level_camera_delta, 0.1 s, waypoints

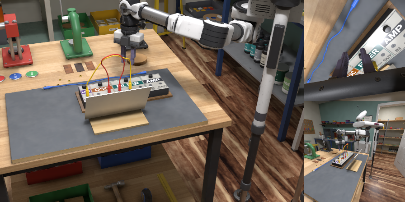R -84 785 1482, -5 99 -10, 93 0 -37, 28. Base. Camera 909, 1 55 83, 100 -2 0

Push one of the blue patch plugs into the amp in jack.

R507506522521523488500 B500500500
